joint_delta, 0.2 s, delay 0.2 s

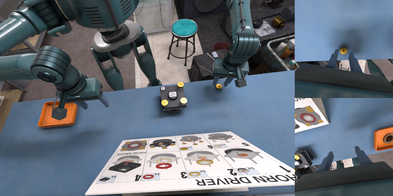R joints 102 47 -93 110 -80 94 -97, 426 -189 163, 0 -1 -100, -36 -93 1, 68. L joints 73 52 -76 89 80 -90 0, 503 300 35, -1 0 -100, -59 -81 0, 33. Torso joints 388. Base. Camera 705 -56 587, -45 8 -89, 41 90 -13

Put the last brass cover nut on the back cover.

L498499501498499502515500 B500500500
